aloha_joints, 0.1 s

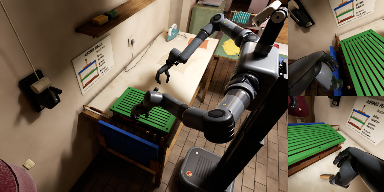R joints 86 60 -111 109 74 -21 51, 554 -82 1011, -26 18 -95, 85 50 -14, 37, tips 17 20 124, 26 73 124, 6 73 125, -15 73 121. L joints 41 101 -64 127 63 -44 73, 505 339 1075, -14 -22 -96, -94 -26 20, 35, tips 16 -21 123, 26 -72 124, 6 -72 124, -15 -72 121. Torso joints 813. Base. Camera 169 935 1885, 35 -64 -69, -88 -48 0
[0.718, 1.767, -1.116, 2.219, 1.094, -0.761, 1.281, 0.36, 0.016, -0.021, 0.123, 0.026, -0.072, 0.124, 0.006, -0.072, 0.124, -0.015, -0.072, 0.121, 1.497, 1.055, -1.934, 1.894, 1.294, -0.364, 0.888, 0.38, 0.017, 0.020, 0.124, 0.026, 0.073, 0.124, 0.006, 0.073, 0.125, -0.015, 0.073, 0.121, 0.813, 0.000, 0.000, 0.000]

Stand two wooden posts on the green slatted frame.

[0.680, 1.782, -1.129, 2.260, 0.947, -0.734, 1.305, 0.36, 0.017, -0.021, 0.123, 0.026, -0.071, 0.124, 0.006, -0.071, 0.124, -0.015, -0.071, 0.121, 1.475, 1.059, -1.938, 1.909, 1.145, -0.347, 0.866, 0.38, 0.017, 0.020, 0.123, 0.026, 0.072, 0.124, 0.006, 0.074, 0.124, -0.015, 0.073, 0.121, 0.813, 0.000, 0.000, 0.000]
